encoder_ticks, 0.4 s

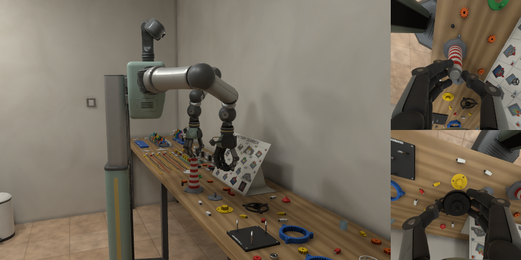R joints 98 62 -114 125 -74 -6 26, 402 -303 217, -1 0 -100, -57 82 0, 53, tips 0 -34 145, 23 29 146, 0 37 147, -23 30 146. L joints 96 4 -114 129 -68 -9 57, 287 10 204, 0 0 -100, 90 44 0, 24, tips 0 19 145, 23 -13 145, 0 -23 147, -23 -13 146. Torso joints 843. Base. Camera 122 -1697 602, 10 98 -15, 99 -10 -1
3164,2755,748,3469,1206,1976,2346,53,0,-34,145,23,29,146,0,37,147,-23,30,146,3145,2098,756,3516,1277,1945,2701,24,0,19,145,23,-13,145,0,-23,147,-23,-13,146,843,0,0,2048

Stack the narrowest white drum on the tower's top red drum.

3164,2755,748,3469,1206,1976,2346,38,0,-22,143,23,26,145,0,22,144,-23,26,145,3142,2099,752,3515,1279,1940,2699,9,0,16,145,23,-19,147,0,-14,145,-23,-19,148,843,0,0,2048
